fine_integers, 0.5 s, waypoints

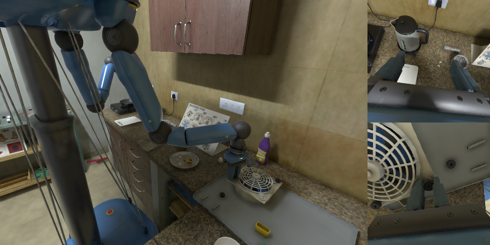R 333 -577 823, 0 0 -100, -91 40 0, 21. L 513 338 1087, 70 -12 -71, -16 -99 0, 94. Base. Camera -283 -775 1326, 73 57 -39, 63 -78 3
33332,-57672,82318,17144,-26306,-12,2145,51257,33808,108678,28328,-2324,11770,9400,0,0,0

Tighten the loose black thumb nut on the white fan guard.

33381,-57688,82339,941,-31389,-24,1788,51273,33819,108734,28327,-2323,11769,9400,-32,85,5
